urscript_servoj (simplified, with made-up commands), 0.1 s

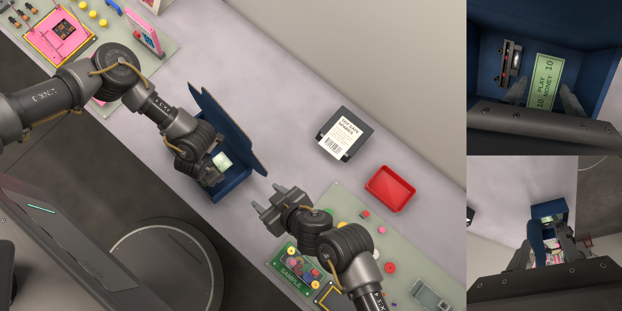R joints 60 52 -85 116 -44 -9 61, 436 -162 221, 11 61 -79, -98 18 0, 56. L joints 61 2 -114 82 -56 -37 -24, 431 22 36, 22 -4 -97, -17 -98 0, 65. Torso joints 932. Base. Camera 262 -212 1222, 20 17 -97, 64 -77 -1
right: servoj([1.0399, 0.8989, -1.4779, 2.0287, -0.7748, -0.1590, 1.0626])
right: rq_move(124)
left: servoj([1.0667, 0.0405, -1.9829, 1.4281, -0.9737, -0.6502, -0.4142])
left: rq_move(104)
set_torso([0.932])
set_base([0.000, 0.000, 0.0000])

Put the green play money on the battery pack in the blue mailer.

left: servoj([1.0702, 0.0421, -1.9800, 1.4369, -0.9818, -0.6517, -0.4067])
left: rq_move(100)
set_base([0.000, 0.000, -0.0004])
